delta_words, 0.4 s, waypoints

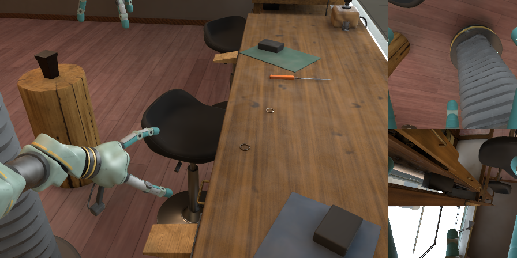R -116 509 600, 58 57 58, -58 -21 79, 142, tips 0 -82 147, 71 41 147, -71 41 147. L -224 270 943, 0 100 0, 56 0 -83, 142, tips 0 82 147, 71 -41 147, -71 -41 147. Camera 670, -1 56 83, 100 2 0

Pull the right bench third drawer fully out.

R left 12 down 24 near 12 tipnear 8 tipright 1i500500500m500500500 L right 0
